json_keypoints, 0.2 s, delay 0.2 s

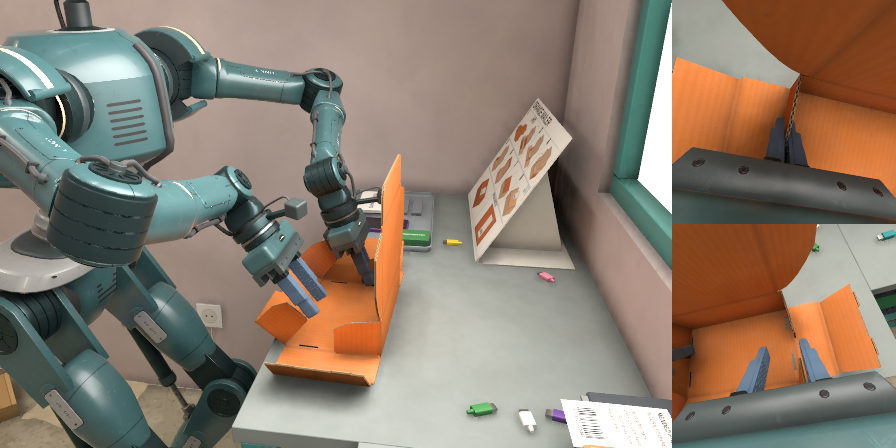R 427 -101 82, 61 2 -79, 3 -100 0, 42. L 474 113 18, 39 1 -92, 1 -100 0, 2. Base. Camera 646 -848 519, -22 90 -37, 97 23 -1
{"right": {"points": [353.5, -103.3, 176.9, 425.9, -70.5, 81.9, 427.7, -132.4, 82.0]}, "left": {"points": [426.6, 112.1, 128.1, 474.0, 101.7, 17.7, 473.8, 124.1, 17.8]}, "base": [0.0, 0.0, 0.000]}

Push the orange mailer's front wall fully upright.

{"right": {"points": [336.5, -112.8, 132.0, 419.8, -79.3, 46.6, 421.6, -141.2, 46.5]}, "left": {"points": [428.7, 112.4, 117.3, 474.4, 101.9, 6.2, 474.4, 125.6, 6.5]}, "base": [0.1, 0.0, 0.000]}
